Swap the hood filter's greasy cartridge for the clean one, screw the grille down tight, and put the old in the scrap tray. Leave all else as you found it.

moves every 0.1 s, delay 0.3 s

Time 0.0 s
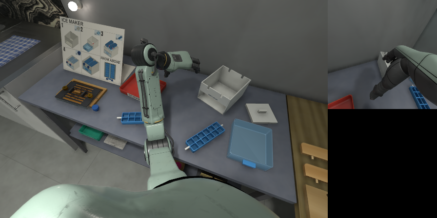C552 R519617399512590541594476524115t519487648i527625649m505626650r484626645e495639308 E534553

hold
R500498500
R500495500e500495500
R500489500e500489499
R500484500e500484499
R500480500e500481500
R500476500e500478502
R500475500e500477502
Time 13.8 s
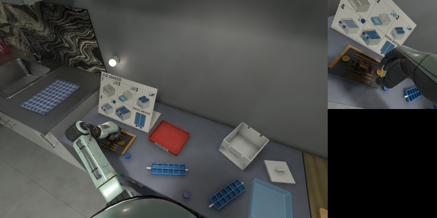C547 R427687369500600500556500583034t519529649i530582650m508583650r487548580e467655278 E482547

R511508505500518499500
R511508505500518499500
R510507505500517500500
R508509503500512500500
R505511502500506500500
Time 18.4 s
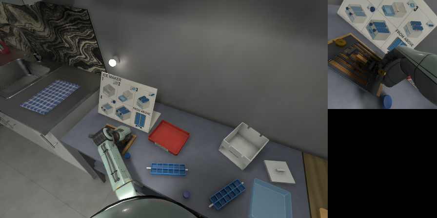C547 R439707377500600500535500593022t521535648i531577649m508574648r487552567e477659274 E482547

R492498506506500498500t500491500i500508501m500509501r500497507
R500499513504500498500t499492501r500497508
R508499518i500502501r500498508
R515500509500501500500m501501500r500499506
R519500496
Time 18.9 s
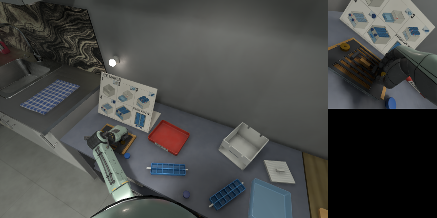C547 R434706378503600508535491593033t520530648i531583649m508582649r487551570e475659274 E482547

R525500491500501500500t497503500r500500502
R528501491500502500500
R514502485t490510499
R492501481500501500500t494512498
R473501493t499503499
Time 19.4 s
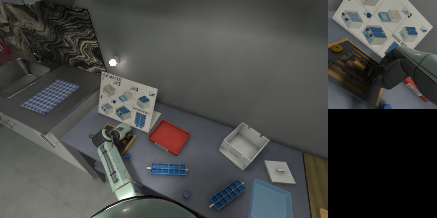C547 R440706381504599509537490593045t527521649i531585650m508586650r487548579e478659273 E482547

R467500511500501499500t502499500
R482500521
R503500521500501500500
R516499509500501501500
R519499495500501501500
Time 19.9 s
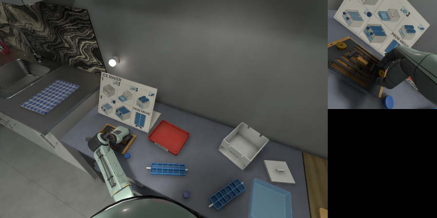C547 R436706378504599509539490591038t518528648i531585650m509586650r487548579e475659273 E482547

R524500491
R528501491500501499500t491502499
R515501484t488508499
R495500480500501500500t490512498
R475501493500501500500t498505500
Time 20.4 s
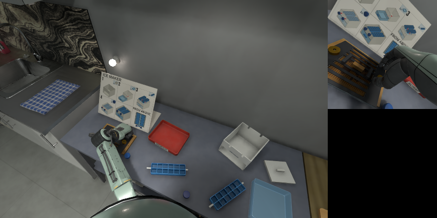C547 R442706381503600509541490591047t529520649i531585650m509586650r487548579e477659274 E482547

R467501511500501499500t502500500
R481500521500501499500
R502500521
R516500508500501501500
R520499495500501501500
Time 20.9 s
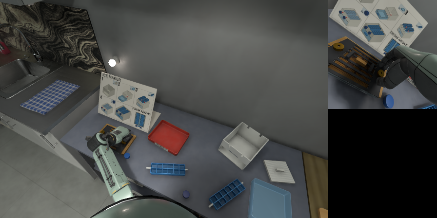C547 R436706378505599510543489590038t517528648i531585650m509586650r487548579e474659274 E482547

R525499491500501500500
R528501491500501499500t491503500
R515501484500501499500t488509499
R494500480500501500500t492513499
R474500493500501500500t499504499
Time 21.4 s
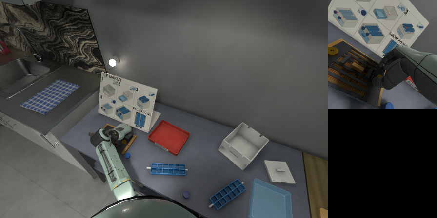C547 R442706381504600509545490589048t529519649i531585650m509586650r487548579e477659275 E482547

R467501511500501499500t502500500
R481501521499501499500
R502500521499501500500
R516499509500501501500t501499500
R521499495
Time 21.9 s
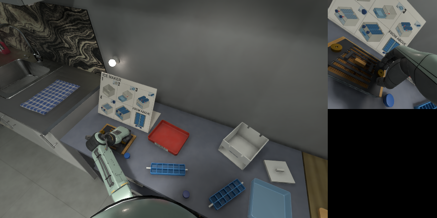C547 R437706378505599509547489588038t517528648i531585650m509586650r487548579e474658274 E482547

R525500490501501500500
R527501491500502499500t491504499
R514501485t489510499
R493500481t493513499
R475501492500501500500t499505500
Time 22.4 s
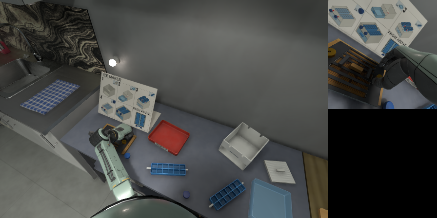C547 R442706381504599509549490587048t528518649i531585650m509586650r487548579e476658275 E482547

R468500510t502500500
R482500521500501499500t503498500
R502500522t502498500
R515500509500501501500
R520499495500502501500
